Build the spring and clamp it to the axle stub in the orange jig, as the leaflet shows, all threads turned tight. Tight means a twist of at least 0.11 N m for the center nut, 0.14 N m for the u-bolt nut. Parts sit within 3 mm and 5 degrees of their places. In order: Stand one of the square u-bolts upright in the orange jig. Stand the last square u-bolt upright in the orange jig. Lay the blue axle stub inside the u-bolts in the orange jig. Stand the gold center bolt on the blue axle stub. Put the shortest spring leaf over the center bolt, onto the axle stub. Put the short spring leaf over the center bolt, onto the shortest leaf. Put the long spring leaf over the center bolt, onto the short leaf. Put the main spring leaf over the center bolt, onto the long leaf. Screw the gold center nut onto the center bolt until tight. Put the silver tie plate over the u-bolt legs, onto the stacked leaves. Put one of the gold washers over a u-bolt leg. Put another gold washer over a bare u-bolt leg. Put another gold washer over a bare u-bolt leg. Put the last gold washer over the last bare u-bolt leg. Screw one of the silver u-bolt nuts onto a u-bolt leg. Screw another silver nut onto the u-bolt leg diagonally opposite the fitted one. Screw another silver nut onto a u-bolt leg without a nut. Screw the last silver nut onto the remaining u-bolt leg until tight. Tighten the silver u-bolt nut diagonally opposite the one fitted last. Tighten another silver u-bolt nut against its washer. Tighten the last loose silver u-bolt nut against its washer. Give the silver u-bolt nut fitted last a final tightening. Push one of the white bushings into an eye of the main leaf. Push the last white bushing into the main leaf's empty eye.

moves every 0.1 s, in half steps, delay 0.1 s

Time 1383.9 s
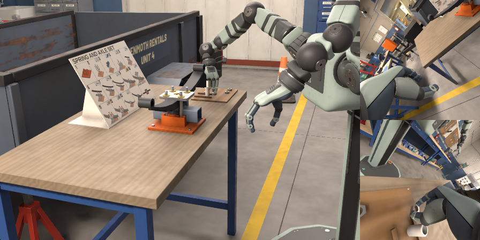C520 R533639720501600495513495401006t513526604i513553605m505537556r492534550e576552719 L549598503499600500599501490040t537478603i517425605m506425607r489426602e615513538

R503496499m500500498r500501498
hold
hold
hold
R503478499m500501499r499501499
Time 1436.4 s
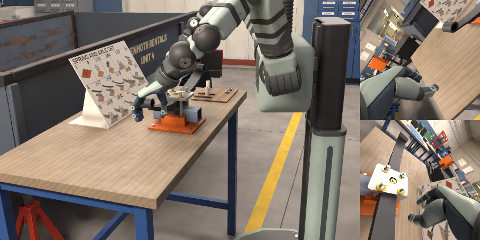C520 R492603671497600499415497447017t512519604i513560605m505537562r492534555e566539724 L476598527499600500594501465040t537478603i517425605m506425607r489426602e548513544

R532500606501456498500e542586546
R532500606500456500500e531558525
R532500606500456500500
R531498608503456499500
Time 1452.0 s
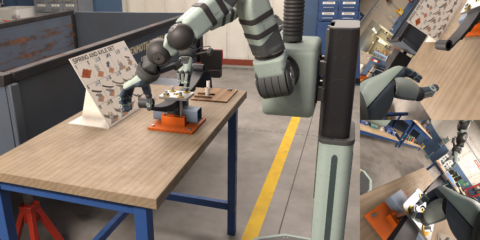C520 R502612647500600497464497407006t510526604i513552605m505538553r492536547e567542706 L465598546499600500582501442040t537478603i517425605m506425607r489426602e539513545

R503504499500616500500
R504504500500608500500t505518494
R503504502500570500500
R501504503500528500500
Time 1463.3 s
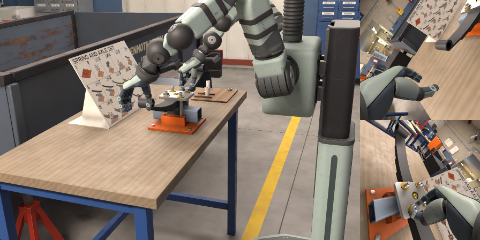C520 R502613647496600500402496483006t513526604i514552605m506537553r492535548e568534698 L465598546499600500582501442040t537478603i517425605m506425607r489426602e539513545

R502500497
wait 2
Rt504516495i502484494
R501498498500498500500t502507498i501493498
R501496498500494500500t500499500i500501500
R503496499500484500500
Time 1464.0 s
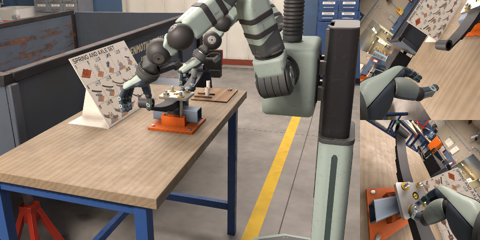C520 R502613647496600500402496482007t513525604i514552605m506538553r491536547e568533698 L465598546499600500582501442040t537478603i517425605m506425607r489426602e539513545

R503492499498450499500i500501500
R502490501500414500500t500500499i500501500
R502492504500396500500t500499500i500502500e507550545
R502498504500392500500t500496500i500504500
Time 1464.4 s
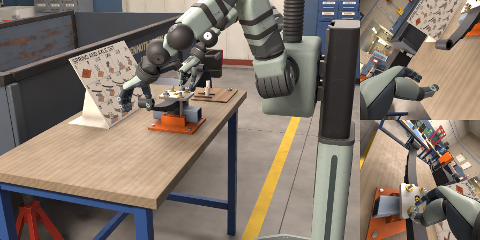C520 R502612646498600499409497458010t512524604i514554605m506538553r491536547e571539705 L465598546499600500582501442040t537478603i517425605m506425607r489426602e539513545

R500500500499390502500
R501500498499390502500m500499502r500499502
R503500499500392500500i499502500m500499505r500499504
R503502499500392500500m500498506r501498505
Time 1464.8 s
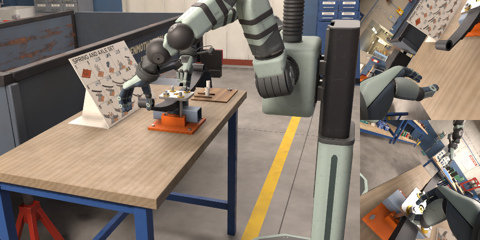C520 R501611647500600496476496403015t512520604i514558605m506538553r491536547e565544705 L465598546499600500582501442040t537478603i517425605m506425607r489426602e539513545

R503504499500390500500m500499506r501499505
R503506499500398500500m500500505r500499504
R503502499500430500500r500500503
R504500500500466500500r500500502
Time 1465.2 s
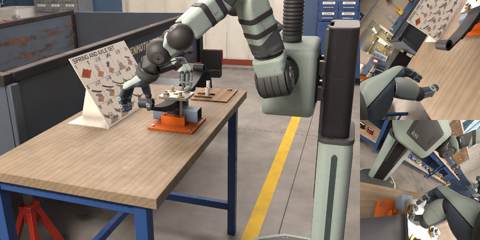C520 R501613647503600496551496414015t512520604i513559605m506536560r492534553e550540687 L464598546499600500582501442040t537478603i517425605m506425607r489426602e539513545

hold
R505500503499498502500
hold
R503500499500500500500
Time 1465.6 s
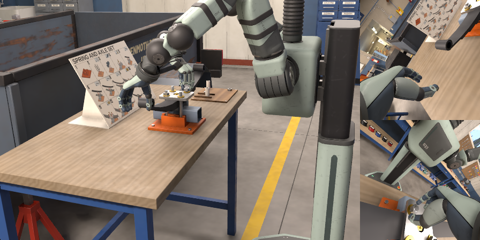C520 R501613647503600497563495423015t512520604i513559605m506537562r492534555e548540682 L465598546499600500582501442040t537478603i517425605m506425607r489426602e539513545

hold
hold
hold
hold
R502498504
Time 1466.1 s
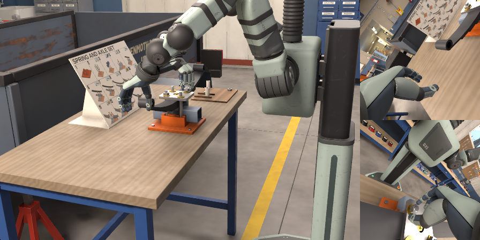C520 R502613647503600496564495423015t512520604i513559605m506537562r492534555e548540682 L465598546499600500582501442040t537478603i517425605m506425607r489426602e539513545

hold
R502498504
hold
hold
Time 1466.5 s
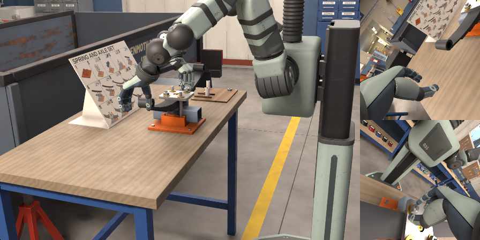C520 R501613647503600496563495423015t512520604i513559605m506537562r492534555e548540682 L465598546499600500582501442040t537478603i517425605m506425607r489426602e539513545

hold
R503498499502480501500t500503500i499496500
R503498499503464499500t500504500i499495500
R503500499501472498500i500495500
R503500499500490500500t500504500i500494500
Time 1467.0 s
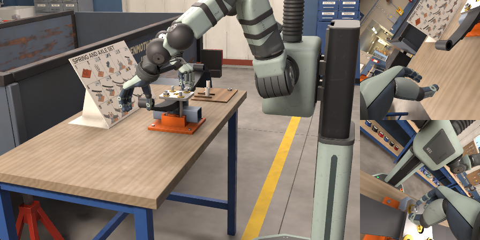C520 R502613647504600498573496432012t512522604i512556606m506537562r492534555e546539678 L465598546499600500582501442040t537478603i517425605m506425607r489426602e539513545

R503500502499500502500i501494500
R503498502499504502500t500503500i500496500
R503498502500512500500t501503499i501494498
R502500501500524500500t501510497i502488495m500500498r500500498
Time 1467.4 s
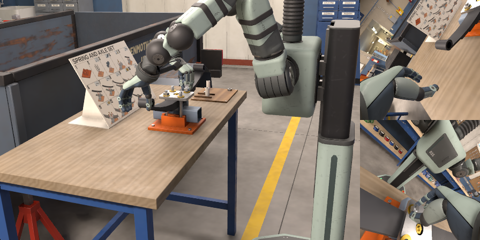C520 R502613647503600497575496434008t512524604i513553606m506537562r492534555e546539677 L465598546499600500582501442040t537478603i517425605m506425607r489426602e539513545

R502502501500560500500t502517494i503482492m500500497
R503500502500596500500t502517494i503482493r500500497e549522608
R505500503500614500500t502517494m500500497
R505500503500618500500r500500498
